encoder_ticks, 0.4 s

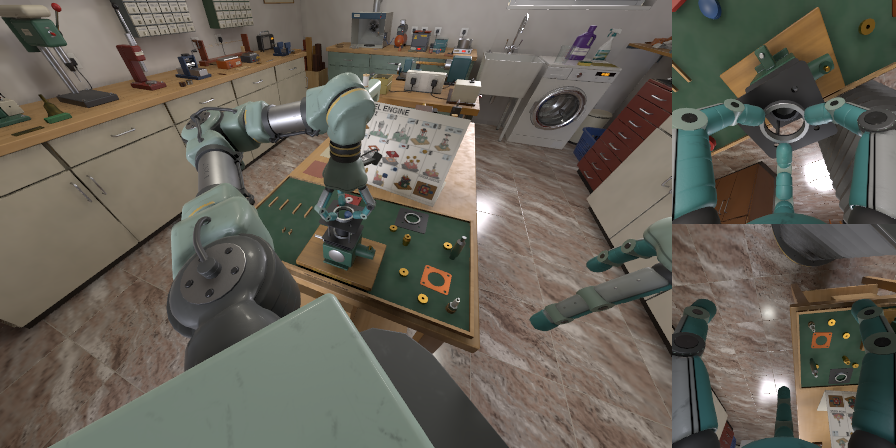R joints 111 14 -77 104 -111 128 140, 383 -3 292, 0 0 -100, 0 100 0, 142, tips 0 -82 147, 71 41 147, -71 41 147. L joints 101 87 -81 133 -123 131 -56, 291 404 178, 0 -1 -100, 57 -82 0, 44, tips 0 31 134, 26 -14 133, -26 -14 133. Torso joints 280. Base. Head 59 45. Camera 67 72 538, 37 61 -70, 85 -52 0
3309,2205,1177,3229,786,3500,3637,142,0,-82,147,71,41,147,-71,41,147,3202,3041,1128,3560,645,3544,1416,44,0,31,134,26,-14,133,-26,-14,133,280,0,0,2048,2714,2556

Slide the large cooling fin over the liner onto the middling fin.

3309,2205,1177,3229,786,3500,3637,142,0,-82,147,71,41,147,-71,41,147,3189,3047,1122,3563,652,3520,1426,29,0,25,131,17,-9,128,-17,-9,129,280,0,0,2048,2714,2556
